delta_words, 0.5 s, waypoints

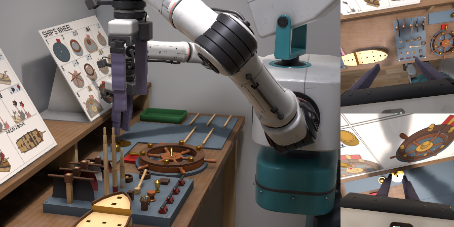R -158 532 1698, -10 99 7, 58 0 81, 38. L -84 295 1162, 0 100 0, 26 0 97, 128. Base. Camera 584, 0 27 96, 100 1 0

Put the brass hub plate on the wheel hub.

R right 1 down 35 L right 0 B500500500
